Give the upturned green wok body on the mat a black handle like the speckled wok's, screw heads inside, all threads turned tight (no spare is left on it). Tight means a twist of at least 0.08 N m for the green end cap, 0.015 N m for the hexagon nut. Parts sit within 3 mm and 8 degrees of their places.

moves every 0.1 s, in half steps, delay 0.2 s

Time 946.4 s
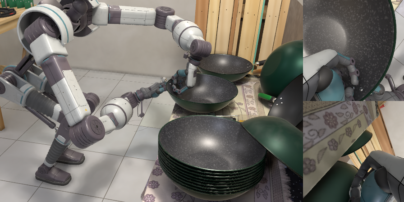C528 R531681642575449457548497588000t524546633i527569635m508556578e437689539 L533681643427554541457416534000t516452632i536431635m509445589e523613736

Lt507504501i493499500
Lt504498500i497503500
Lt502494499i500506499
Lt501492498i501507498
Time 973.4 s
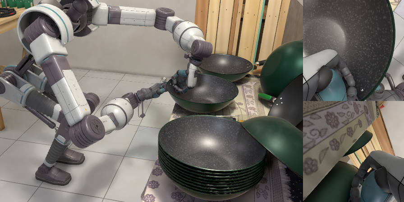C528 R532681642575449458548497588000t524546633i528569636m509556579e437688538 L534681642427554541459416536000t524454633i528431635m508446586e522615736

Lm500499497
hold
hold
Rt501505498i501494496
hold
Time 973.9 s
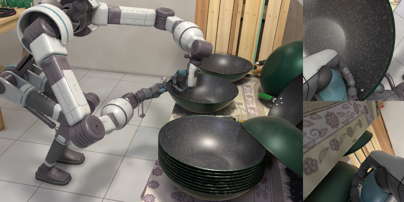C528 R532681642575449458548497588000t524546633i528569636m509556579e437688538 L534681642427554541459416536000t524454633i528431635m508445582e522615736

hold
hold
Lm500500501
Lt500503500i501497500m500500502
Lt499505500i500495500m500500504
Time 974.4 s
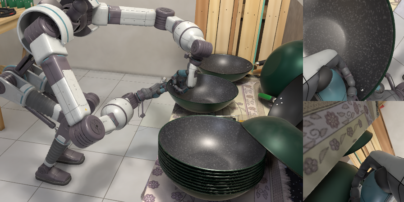C528 R532681642575449458548497588000t524546633i528569636m509556579e437688538 L534681642427554541459416536000t524454633i528431635m508445582e522615736

Lm500500504
Lt500503500
Lt501501500m500500503
hold
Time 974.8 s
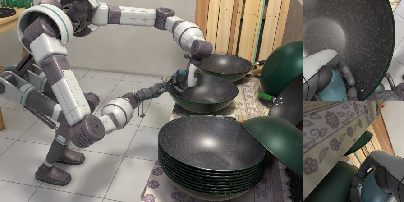C528 R532681642575449458548497588000t524546633i528569635m509556579e437688538 L534681642427554541459416536002t523458633i528426635m508445586e522615736

Lt501498500i499502500m500500502
Lt501495499i500505499
Lt501492499i500508499m500500501
Lt500492498i501508498m500500501
hold
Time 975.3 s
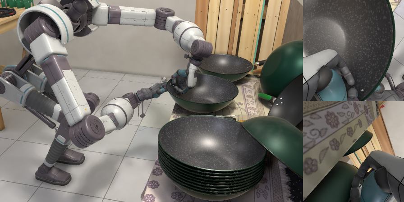C528 R532681642575449458548497588000t524546633i528569635m509556579e437688538 L534681642427554541459416536000t525454632i527430635m508445589e522615736

Lt499495498i502505498m500499501
Lt498494498i502506498
Lt497495498i503506498
Lt497495499i503506498m500500501
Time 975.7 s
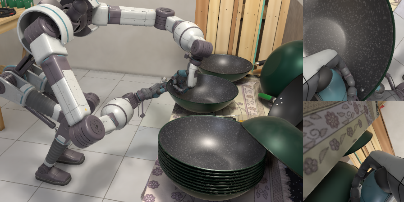C528 R532681642575449458548497588000t524545633i528568635m509556579e437688538 L534681642427554541459416536000t524452633i528431636m508445590e522615736

Lt497495499i503506497
Lt498494499i502506497
Lt498495499
Lt497500501i502502500
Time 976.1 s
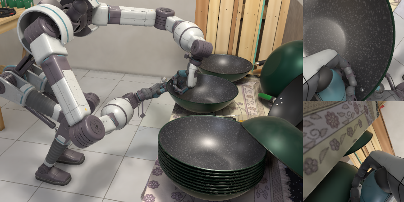C528 R532681642575449458548497588000t524545633i528568635m509556579e437688538 L534681642427554541459416536000t520449632i532433636m508445591e522615736

Lt495502501i503500500
Lt494504501i504498500
Lt496505501i503496499
Lt500508501i498495499
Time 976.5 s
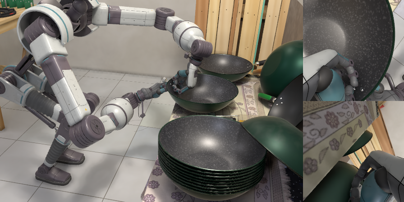C528 R532681642575449458548497588000t524546633i528569635m509556579e437688538 L534681642427554541459416536000t517448632i536435636m508445591e522615736

Lt506509501i493494500
Lt510507500i491495500
Lt508503500i493498500
Lt505498499i496503499
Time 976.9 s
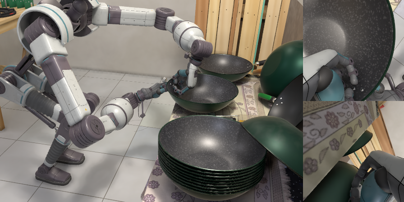C528 R532681642575449458548497588000t524545633i528568635m509556579e437688538 L534681642427554541459416536000t520457633i531427635m508445591e522615736

Lt502493499i499506499
Lt501492499i500508499
Lt500494499
Lt499495499i501505498
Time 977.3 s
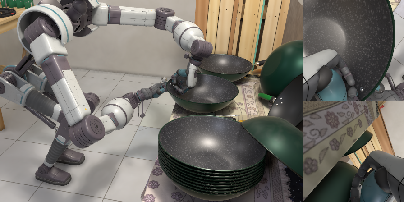C528 R532681642575449458548497588000t524545633i528568635m509556579e437688538 L534681642427554541459416536000t525454633i527430635m508445591e522615736

Lt498495498i502505497
Lt497494498i503506497
Lt497493498i504506498
Lt497493498i503507498
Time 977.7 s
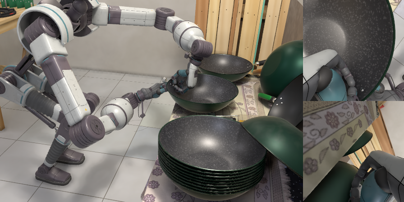C528 R532681642575449458548497588000t524545633i528568635m509556579e437688538 L534681642427554541459416536000t524454633i528431636m508445591e522615736

Lt498492498i502507498
hold
Lt500492498i500507497
Ri500495498 Lt497498499i503500499
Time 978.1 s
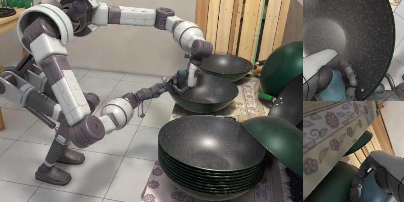C528 R532681642575449458548497588000t524545633i528568635m509556579e437688538 L534681642427554541459416536000t518451634i533434636m508445591e522615736

Lt494501500i505495501
Lt495503500
Lt500505500i501495501
Lt506507500i495494500
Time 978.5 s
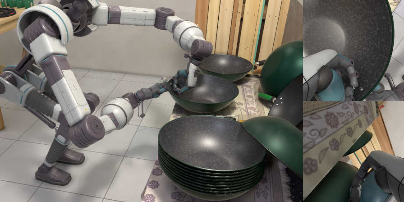C528 R532681642575449458548497588000t524545633i527568635m509556579e437688538 L534681642427554541459416536000t514450633i537433635m508445591e522615736

Lt510507500i491494500
Lt509505500i491497500
Lt506500500i495501500
Lt503495499i498505499
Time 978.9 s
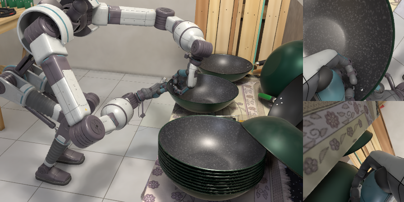C528 R532681642575449458548497588000t524546633i527568635m509556579e437688538 L534681642427554541459416536001t522457633i529427635m508445591e522615736

Lt502492499i501507499
Lt500493499i501507498
hold
Lt499495498
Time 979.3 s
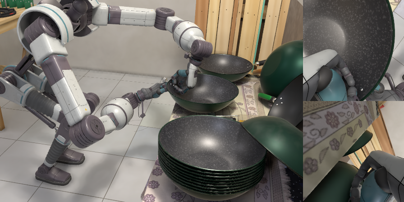C528 R532681642575449458548497588000t524546633i527568635m509556579e437688538 L534681642427554541459416536000t525453633i528431635m508445591e522615736

Lt498495498i502505498
Lt497494498i503505498
Lt497493498i503506498
Lt497493498i502506498
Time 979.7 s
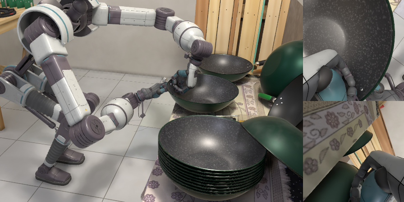C528 R532681642575449458548497588000t524546633i527568635m509556579e437688538 L534681642427554541459416536000t523453634i529432635m508445591e522615736

Lt499492497i502506498
Lt499492498i501506498
Lt497497499i502502500
Lt495501499i504498500
